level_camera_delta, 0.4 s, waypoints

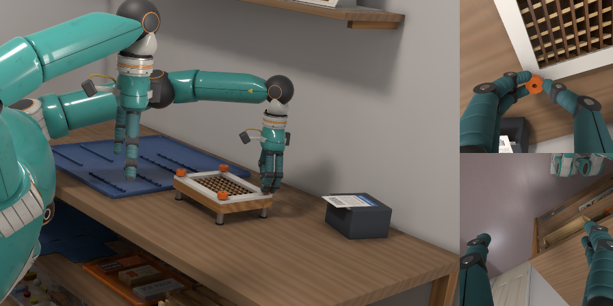R -133 368 1245, 0 100 0, -20 0 98, 126, tips 0 -75 146, 12 74 147, -12 74 147. L 152 553 1777, 0 100 -1, -25 1 97, 14, tips 0 16 144, 12 -14 146, -12 -16 146. Base. Camera 637, 3 26 96, 99 -11 0

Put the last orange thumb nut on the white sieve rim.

R500500500 L503500501501602500486t500471484i500522490m500527487 B500500500
